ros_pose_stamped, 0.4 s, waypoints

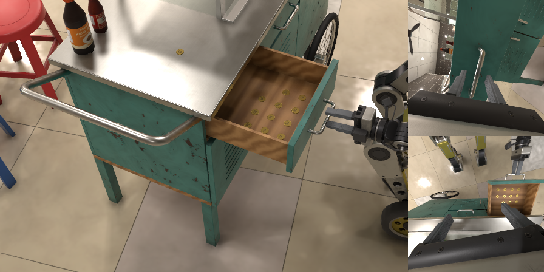R 341 20 1085, 0 0 -100, 0 100 0, 110. L 305 286 732, 97 -19 -14, -14 3 -99, 44. Camera 277 1364 2040, 22 -57 -79, -96 -27 -7
right_pose: {position: {x: 0.3410, y: 0.0196, z: 1.0854}, orientation: {x: 0.000, y: 1.000, z: 0.000, w: 0.000}}
right_gripper: {position: 0.1100}
left_pose: {position: {x: 0.3052, y: 0.2858, z: 0.7324}, orientation: {x: -0.481, y: 0.582, z: -0.506, w: 0.417}}
left_gripper: {position: 0.0437}

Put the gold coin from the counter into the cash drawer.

right_pose: {position: {x: 0.3410, y: 0.0196, z: 1.0856}, orientation: {x: 0.000, y: 1.000, z: 0.000, w: 0.000}}
left_pose: {position: {x: 0.2831, y: 0.3044, z: 0.7605}, orientation: {x: -0.451, y: 0.625, z: -0.472, w: 0.428}}
